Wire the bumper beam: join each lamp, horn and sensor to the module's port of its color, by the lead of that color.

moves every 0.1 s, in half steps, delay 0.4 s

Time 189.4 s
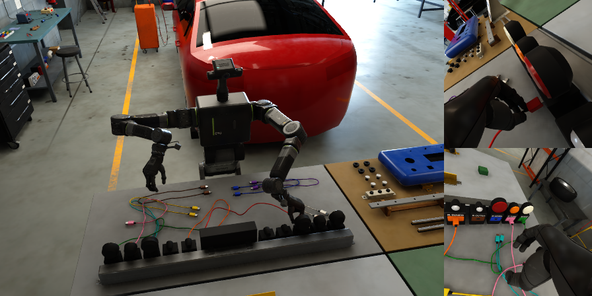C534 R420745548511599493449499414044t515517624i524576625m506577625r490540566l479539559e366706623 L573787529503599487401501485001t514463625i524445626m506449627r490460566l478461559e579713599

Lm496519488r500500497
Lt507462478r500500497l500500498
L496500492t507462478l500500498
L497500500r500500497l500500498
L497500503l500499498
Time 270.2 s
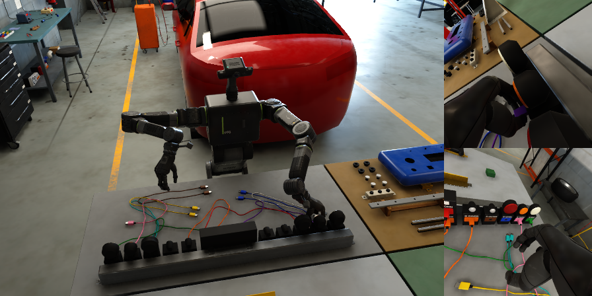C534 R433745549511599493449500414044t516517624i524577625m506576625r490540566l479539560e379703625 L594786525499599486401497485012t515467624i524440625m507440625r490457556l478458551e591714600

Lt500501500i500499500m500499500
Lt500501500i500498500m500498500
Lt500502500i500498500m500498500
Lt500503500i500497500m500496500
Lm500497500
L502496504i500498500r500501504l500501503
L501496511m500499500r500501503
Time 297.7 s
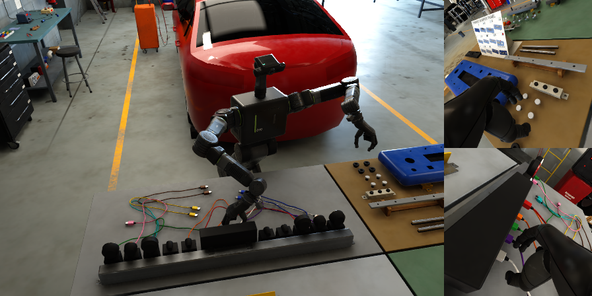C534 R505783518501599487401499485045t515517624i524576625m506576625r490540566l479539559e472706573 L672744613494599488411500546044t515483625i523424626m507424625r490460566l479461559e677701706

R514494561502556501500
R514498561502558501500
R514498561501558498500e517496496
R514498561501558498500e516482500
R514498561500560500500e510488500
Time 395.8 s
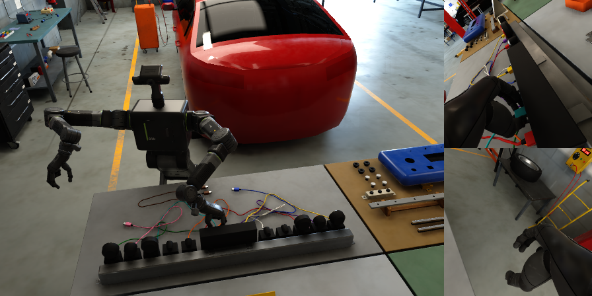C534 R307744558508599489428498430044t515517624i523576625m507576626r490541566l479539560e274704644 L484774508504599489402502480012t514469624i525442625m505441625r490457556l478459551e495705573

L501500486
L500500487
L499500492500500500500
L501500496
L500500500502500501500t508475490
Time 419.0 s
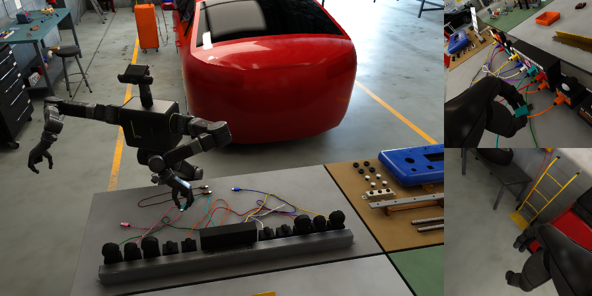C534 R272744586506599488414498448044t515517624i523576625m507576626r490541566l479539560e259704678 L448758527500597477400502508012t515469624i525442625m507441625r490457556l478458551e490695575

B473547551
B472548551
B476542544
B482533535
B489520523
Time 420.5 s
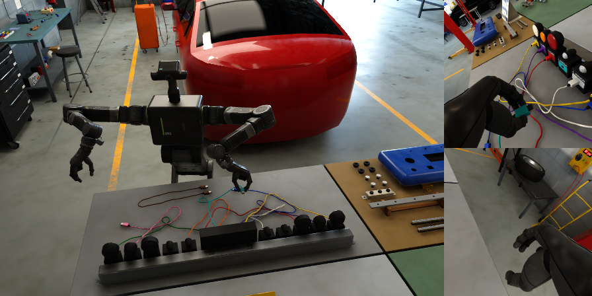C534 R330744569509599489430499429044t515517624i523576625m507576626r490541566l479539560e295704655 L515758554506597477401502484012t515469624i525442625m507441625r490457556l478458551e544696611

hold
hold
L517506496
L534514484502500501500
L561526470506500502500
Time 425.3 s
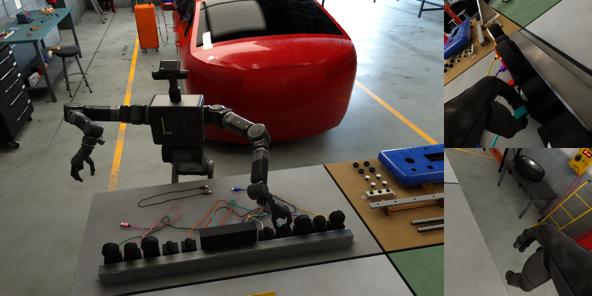C534 R330744569508599489430498429044t515517624i523576625m507576626r490541566l479539560e295703655 L555786519501599487400500491017t514471624i522439626m507439625r490457556l478458551e536715599

Li501498500r500501502l500500503
L501498506t501499500m500498501r500502506l500501504
L499498514500498500500r500501504l501502506
L497500526500494500500i501500500r500502506
L495500535500492500500r500501505l500501502
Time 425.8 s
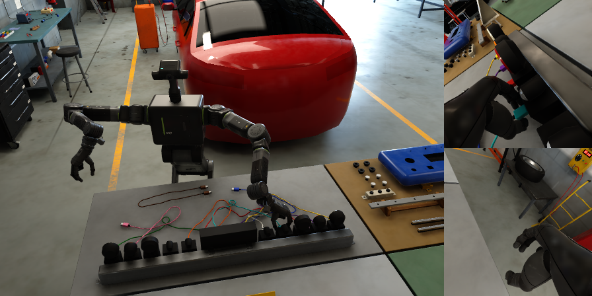C534 R330744569508599489430498429044t515517624i523576625m507576626r490541566l479539560e295703655 L555786519501599487400499491023t514474624i522435626m507436625r490457556l478458551e536715599

L493500536500492500500l500500502
L494500532499494502500
L495500522r500500501
L500500510500498500500
L500498503l501501501
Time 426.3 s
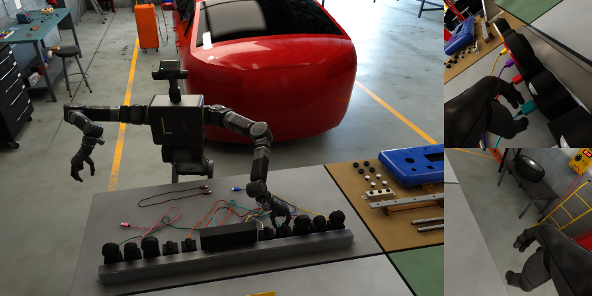C534 R330744569508599489430498429044t515517624i523576625m507576626r490541566l479539560e295703655 L555786525502599486401500486024t515473624i524434626m507434625r490460565l478460558e540713602

hold
hold
hold
hold
hold
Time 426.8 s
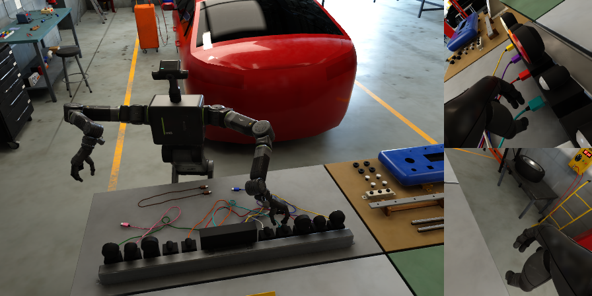C534 R330744569508599489430498429044t515517624i523576625m507576626r490541566l479539560e295703655 L554787528502599486401499484024t515473624i524434626m507434625r490460566l479461560e542713604

L499496502
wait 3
L500498500t500495500i500506500m500506500
hold
L498498499t500495500i500507500m500506500
Lt500496500i500507500m500506500
L500498500t500496500i500507500m500506500
L500498500t500496500i500507499m500506499
L501498496t500496500i500506499m500506499
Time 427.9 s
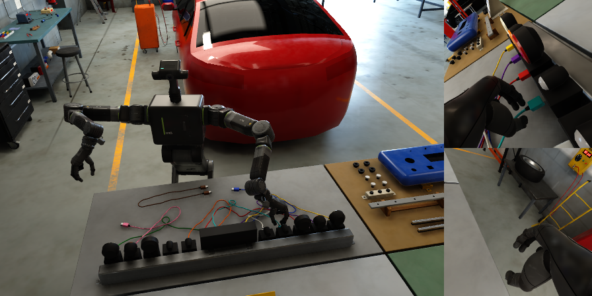C534 R330744569508599489430498429044t515517624i523576625m507576626r490541566l479539560e295703655 L554787527501599486401499484014t515469624i524439626m507439626r490460566l479461560e542713604

L502498491t500495500i500502499m500506500
L501496486t500494500
L503496481t501493500m500505500
L501494477t502495499i499502500m499502499
L499492476t504480493i498509497m498510495r500500499l500500499
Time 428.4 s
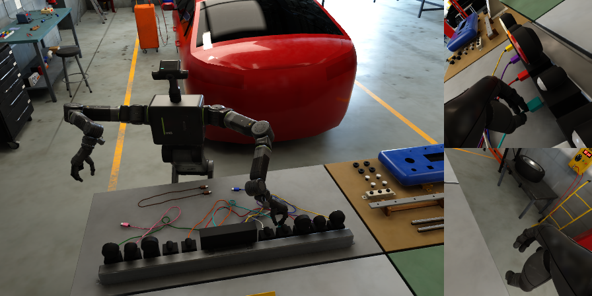C534 R330744569508599489430498429044t515517624i523576625m507576626r490541566l479539560e295703655 L554787527501599486401499484002t514465625i524447626m507448625r490460566l479461560e541713603

L498494475t506466484i496516493m497516490r500500497l500500497
L498496477t509457477i495521490m498521487l501500497
L496498486r500500497
L496498492m497520487r500500497l501499497
L494500498
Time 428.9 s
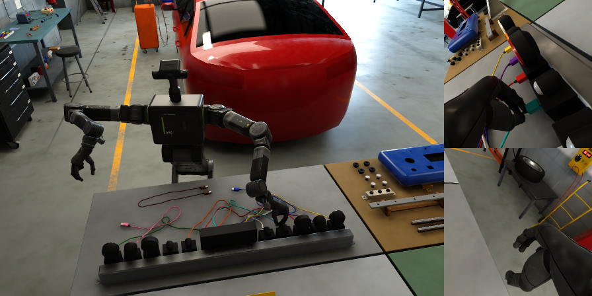C534 R330744570508599489430498429044t515517624i523576625m507576626r490541566l479539560e295703655 L555786525502599487401500484000t511464625i523448626m506450626r490460565l479461559e539714601

L495500503m497521487r500500497
L495500503i495521490r500500497l500500498
Ll500500498
Lt509458477r499499498l500500498
Lr499499498l500499498
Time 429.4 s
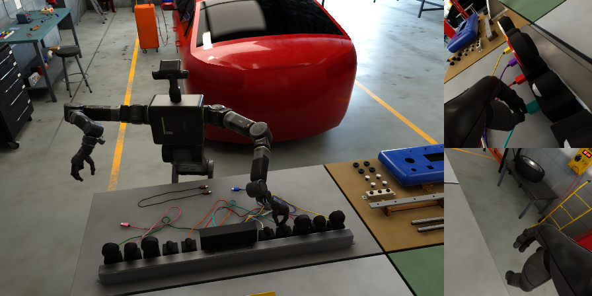C534 R330744569508599489430498429044t515517624i523576625m507576626r490541566l479539560e295703655 L555786524502599487401500484000t511462625i523449626m507451626r491460561l479460555e539714601

hold
Lt508462481i496517492m497517489r500499500l500499500
Lt505484493i499501498m499500496r500500502l501501502
L496500499t504510499i502480501m500480499r500501506l501501505
Lt504521500i501476500m500474500l500501504
Lt503525500i501477499m500473500
Lt501516500i500488498m499487500r500500502l500500502
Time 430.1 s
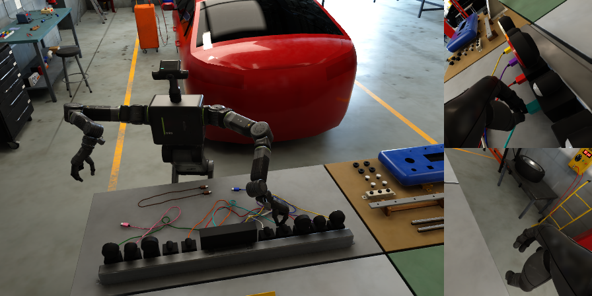C534 R330744569508599489430498429044t515517624i523576625m507576626r490541566l479539560e295703655 L555786524502599486401499484000t511462625i523449626m507451626r490459557l479459552e540714602

Lt500505500i500497499m500497500r500500502
Lr500500502l500500502
Lt500499500r500500502l500500502
hold
L499496502
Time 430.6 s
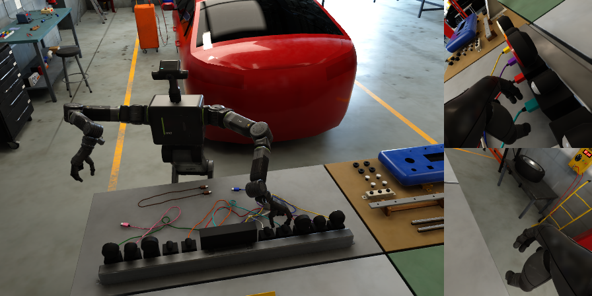C534 R330744569508599489430498429044t515517624i523576625m507576626r490541566l479539560e295703655 L554786524501599486401499484047t515484624i524423625m506422625r490460563l479460557e539714601

Lr500500501
L499484507
L499468514
L491448524500502500500
L478432536500506500500
L450434539500516500500
L416454532500528500500e515468523
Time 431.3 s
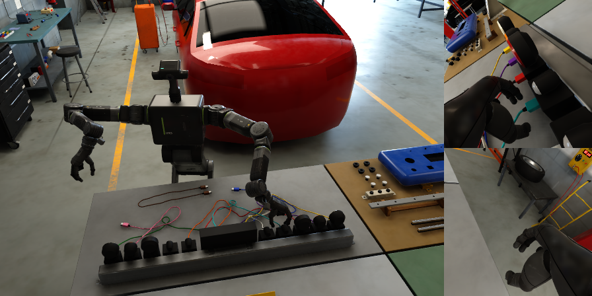C534 R330744569508599489430498429044t515517624i523576625m507576626r490541566l479539560e295703655 L554785525501599486401499484044t515483624i524423625m507424625r490460566l478461559e540713602

L388474519500538500500
L372488511500542500500
L366494506502544501500
L364498504502546501500
L364498504502548501500e464488468
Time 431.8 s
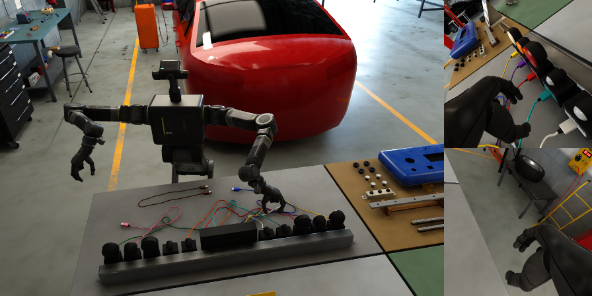C534 R330744569508599489430498429044t515517624i523576625m507576626r490541566l479539560e295704655 L544771532500599486400500496044t515483624i524423625m507424625r490460566l478461559e546705609

L366498506500548500500e460484467
L363496506499548502500e454484465
L364498504500546503500
L364498504502546501500
L366498506500546500500
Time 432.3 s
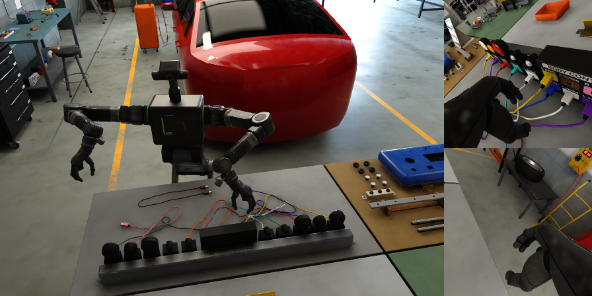C534 R330744569508599489430498429044t515517624i523576625m507576626r490541566l479539560e295704655 L509770534495599487406500535044t515483624i524423625m507424625r490460566l478461559e541702604

L364498504499548502500
L366500506500548503500
L366498506500546503500e427494468
L366498506500546500500
L366498506500546500500
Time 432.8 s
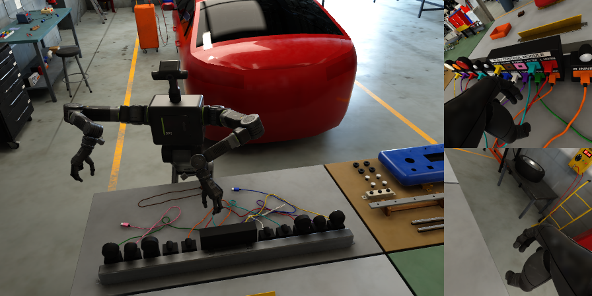C534 R330744569508599489430498429044t515517624i523576625m507576626r490541566l479539560e295704655 L469770535490599491433500574044t515483624i524423625m507424625r490460566l478461559e523699592

L366500506499548502500
L368506505499546502500
L367512504499546502500
L368522505500546503500
L368526505500546503500
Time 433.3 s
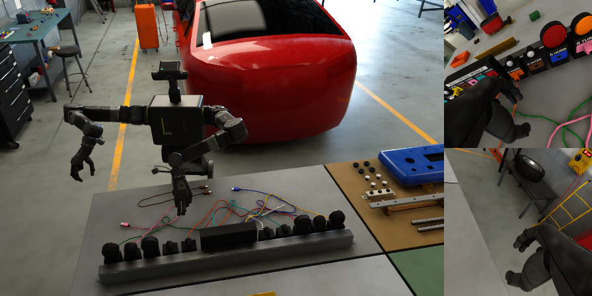C534 R330744569508599489430498429044t515517624i523576625m507576626r490541566l479539560e295704655 L437770537488599496465499594044t515483624i524423625m507424625r490460566l478461559e507699586

L372528503499544502500
L378526503499542502500
L395522504499536502500e428560505
L428514503499526502500e449564505
L463508501499514502500e473546504
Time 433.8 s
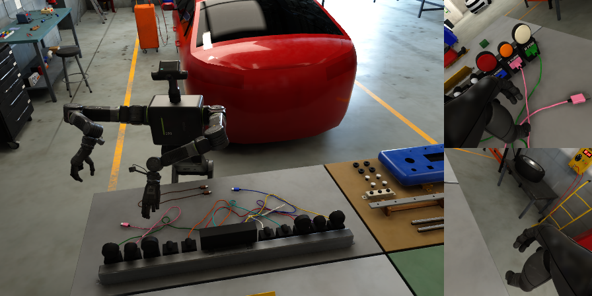C534 R330744569508599489430498429044t515517624i523576625m507576626r490541566l479539560e295704655 L401775538487599502507499600044t515483624i524423625m507424625r490460566l478460559e484706582

L490502500e490520502
Le497504500
hold
hold
hold
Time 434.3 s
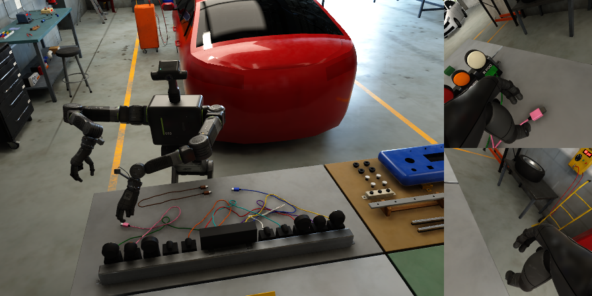C534 R330745569509599489430499429044t515517624i523576625m507576626r490541566l479539560e295704654 L377780539488599506535499594044t515483624i524423625m507424625r490460566l478460559e468718583

hold
L504498501
hold
hold
hold
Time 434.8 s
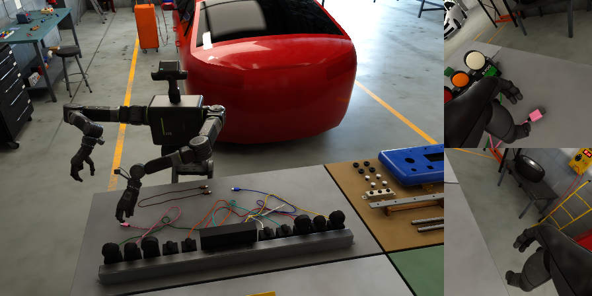C534 R330744569509599489430499429044t515517624i523576625m507576626r490541566l479539560e295704655 L377780539487599505535499594044t515483624i524423625m507424625r490460566l478461559e468719583

L495524503500496500500t500496501i500504501m500505500e486532504
L488552505500490500500e477562509
L488564508500490500500t500495500i500505500m500505500e477572512
L492556506500492500500t500494500i500506500m500506500e481562513
L497538503t499494500i500507500m500505500e488546511
L500522503m500506500e494530508
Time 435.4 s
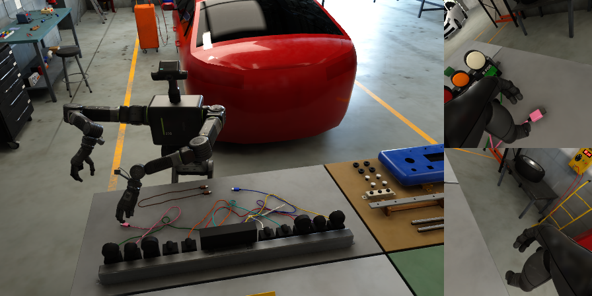C534 R330744569509599489430498429044t515517624i523576625m507576626r490541566l479539560e295704655 L377782539487599505534499594043t515482624i524424625m507424625r490460566l478460559e467721583

Lt500495500i500507500m500506500
L502500501t500494500i500507500m500506500
L502500501t500494500i500507500m500506500
Lt500494500i500507500m500506500
L503506503t500497499i499503499m500501500
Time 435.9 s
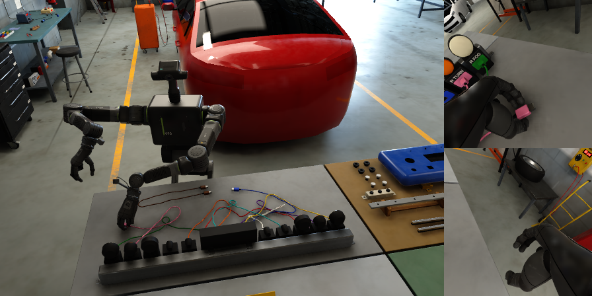C534 R330744569509599489430499429044t515517624i523576625m507576626r490541566l479539560e295704655 L375795540487599505528499596026t515474625i524433626m507433626r490460566l478460559e464735585

L503512503t501493498i499504499m499502499r500500499
L502510504t501488496i499505498m499503498r500500497l501500498
L505504504t501486496i499506498m499504499
Lm500504499r500500497l501500497
Lr500500497
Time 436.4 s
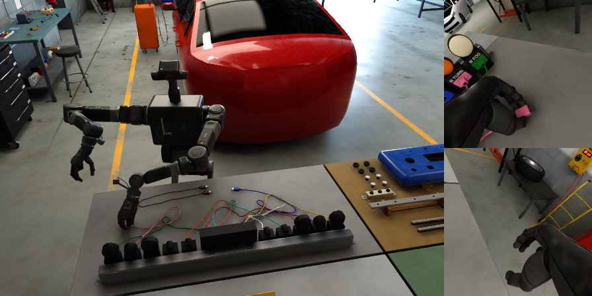C534 R330744569509599489430498429044t515517624i523576625m507576626r490541566l479539560e295704655 L375795539487599505528499596015t515470625i524441626m507440626r490460566l478460559e463735586

L503504503r500500497l500500498
Lr500500497l500500498
hold
L503500503t502481493i498510496m499507497r500499497l500499498
L503492503t503473489i497513494m499511495l500499498
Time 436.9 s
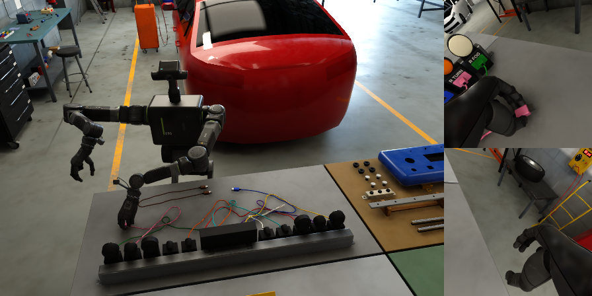C534 R330744569509599489430499429044t515517624i523576625m507576626r490541566l479539560e295704654 L375795539487599504528499596013t515469625i524441626m506440625r490460562l479460556e463736586

L503474503499500502500i497514494l500499498
L506444502499498502500t504473490m500512495r500499498l500499498
L513414503495490503500
L519390505489480504500
L526376506484472507500r499499499
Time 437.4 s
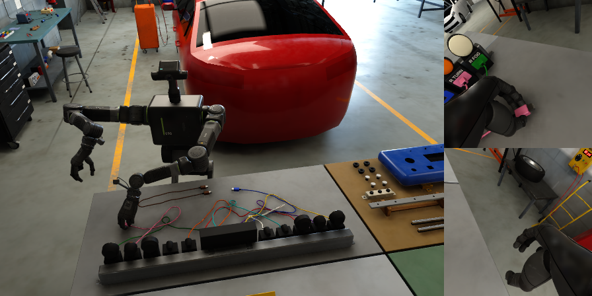C534 R330744569509599489430499429044t515517624i523576625m507576626r490541566l479539560e295704654 L375794539487599505528499596012t515468624i523440625m506440625r490460558l479459553e463735586

L532368508478466508500e519438493
L538366508476462506500e513438497
L536366509476460506500
L535362508475460505500
Re499504502 L535368508476460501500e480404517
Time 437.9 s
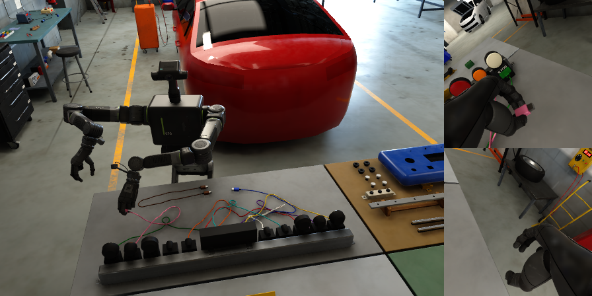C534 R330744569509599489430498429044t515517624i523576625m507576626r490541566l479539560e295704655 L379769540483598493513509599012t515467624i523440625m507440625r490458556l478459551e468724583

L540374508477460499500e481400523
L550386508479460501500e488406527
L572414507485462503500e513432519
L600444508491462508500e544436516
L623474508498462512500e572430520
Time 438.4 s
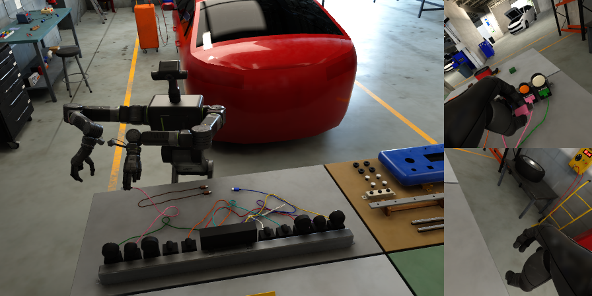C534 R330744569509599490430499429044t515517624i523576625m507576626r490541566l479539560e295704655 L388735540486593466477531592012t515467624i523440625m507440625r490458556l478458551e469704584

L637490507501462514500e582424529
L640498507503462515500e587438530
L639500508500464516500e588448534
L637500510500464516500e583442548
L640500510497462516500e580446554
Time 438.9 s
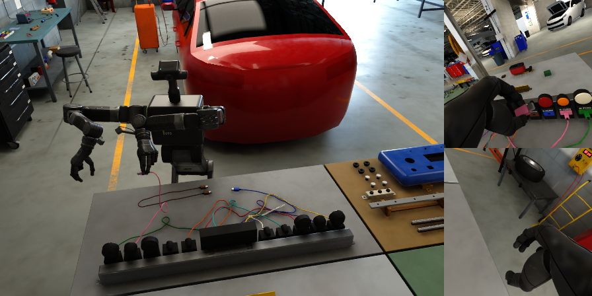C534 R330744569509599489430499429044t515517624i523576625m507576626r490541566l479539560e295704654 L412719541494588454446536576012t515467624i523440625m507440625r490458556l478458551e478684589

L640498510497462516500e585470545
L640500510496462515500e591496534
L631510505498464512500
L617526493502462510500
L595554480511462509500
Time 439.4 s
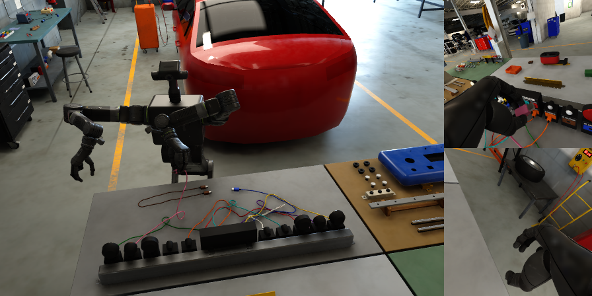C534 R330744569509599489430499429044t515517624i523576625m507576626r490541566l479539560e295704655 L448719543497587451419527553012t515467624i523440625m507440625r490458556l478458551e501669600

L571582465522462508500
L554606454529462509500
L548614449529462511500t503474489m498513494r500499500
L546618447530462514500
L545614449527464515500
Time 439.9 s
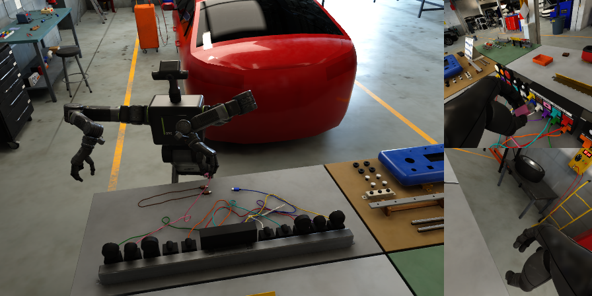C534 R330744569509599489430498429044t515517624i523576625m507576626r490541566l479539560e295704655 L478727541504589454404516524012t515467624i523440625m507440625r490458556l478458551e519673604

L542608449523468514500
L534594450514478511500
L524576452508486506500
L514556457
L507534467499498502500
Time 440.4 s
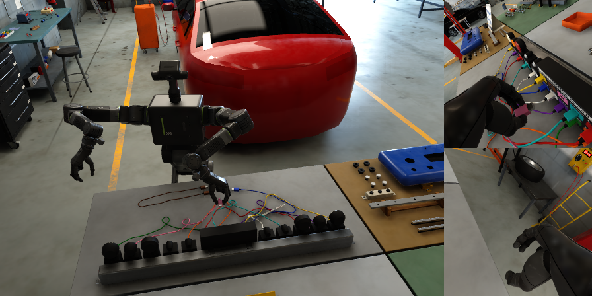C534 R330744569509599489430498429044t515517624i523576625m507576626r490541566l479539560e295704655 L489758528504598481400503492012t515467624i523440625m506440625r490458556l478458551e515690592

L505514478
L503502490
L503498497
hold
hold
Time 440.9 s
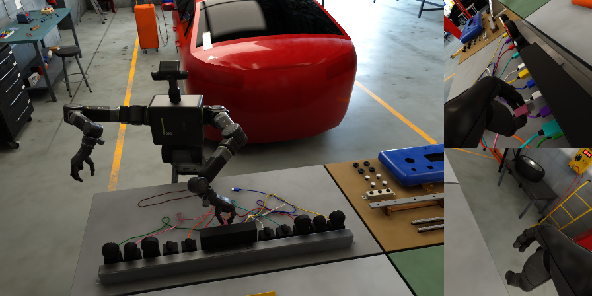C534 R330744569509599489430498429044t515517624i523576625m507576626r490541566l479539560e295704655 L494774517501599487401499483012t515467624i523440625m505440625r490458556l478458551e507705585

L501498496500502500500
L503498490501504498500
L504498483501504498500t502474490
L504498480498504499500
L504498480498504499500
L503498484500502500500
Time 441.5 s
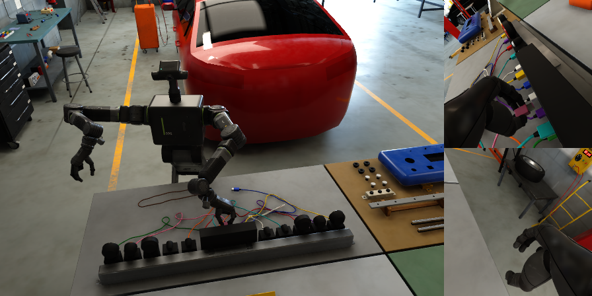C534 R330744569509599489430498429044t515517624i523576625m507576626r490541566l479539560e295704655 L494774515501599487401499484012t515467624i523440625m505440625r490458556l478458551e506706584

L503500490
L504500493
hold
hold
L501498498
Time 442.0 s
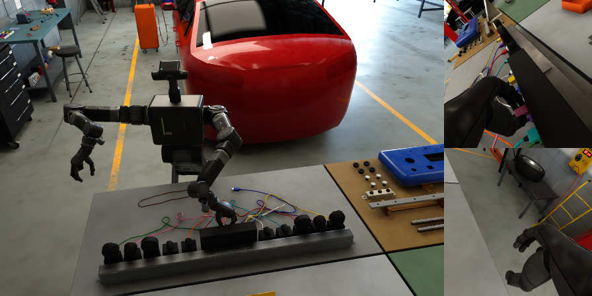C534 R330744569509599489430498429044t515517624i523576625m507576626r490541566l479539560e295704655 L495774511502599487401500486012t514467624i523440625m505440625r490458556l478458551e501708583

hold
L500498500
L500498500497500500500
L500500497496500499500
L501500496
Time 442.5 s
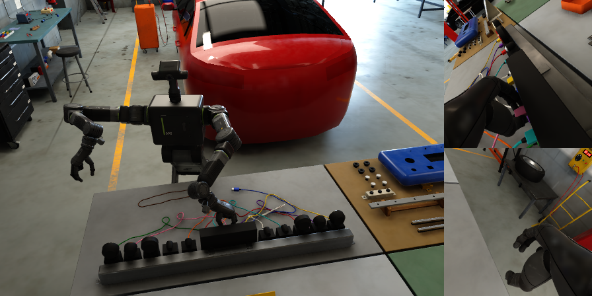C534 R330744569509599489430499429044t515517624i523576625m507576626r490541566l479539560e295704655 L495774510502599487401500486012t514467624i523440625m505440625r490458556l478458551e500709583

L499498494
L501498496502500501500
L500498500
hold
L502498501
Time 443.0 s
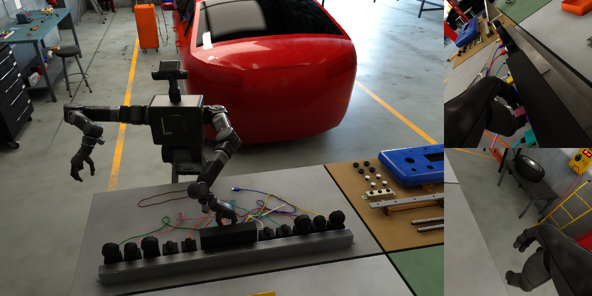C534 R330744569509599489430498429044t515517624i523576625m507576626r490541566l479539560e295704655 L495774509503599486401501486012t513467624i523440625m505440625r490458556l478458551e500709583

hold
hold
Lt502480493i499511496m500510495
Lt501493498i500504499m500503499
Lt500501500i500499500m500499500
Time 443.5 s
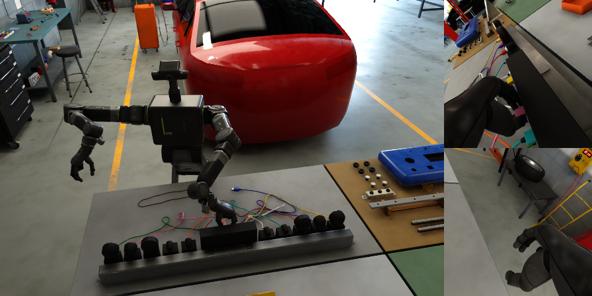C534 R330744569509599489430498429044t515517624i523576625m507576626r490541566l479539560e295704655 L495774509502599486401501486012t514467624i523440625m505440625r490458556l478458551e500709583

Lt500501500i499499500m500499500
Lt500502500i499498500m500498500
Lt500502500i500498500m500498500
Lt500504500i500496500m500496500
L500498503502500501500
Lt500502500m500498500r500501502l500501501
L503498503t501500500i501499500
L503498503m501500500r500502506l501502505
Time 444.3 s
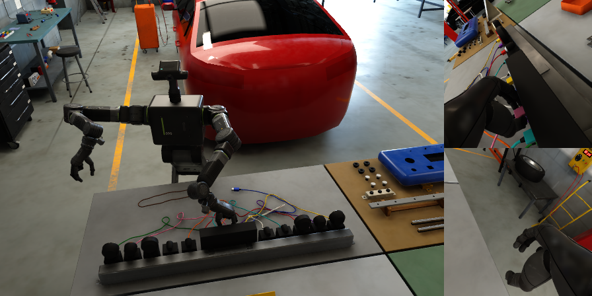C534 R330744569509599490430499429044t515517624i523576625m507576626r490541566l479539560e295704655 L494774509502599486401500486018t514470624i523437626m505437625r490458556l478458551e500709583

L502498510r500501504l501501504
L500500518
L499500530499498502500r500500502l500500502
L498502537r500500502
L499502536r500500502l500500502
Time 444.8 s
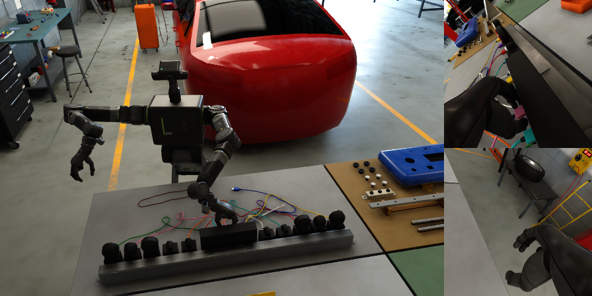C534 R330744569509599489430499429044t515517624i523576625m507576626r490541566l479539560e295704655 L494774509502599487401500486024t514473624i523434626m506434625r490459559l478460553e500709583

L500500528500498500500r500500502
L500500516r500500502l500500502
Lr500500502
Ll501500501
hold
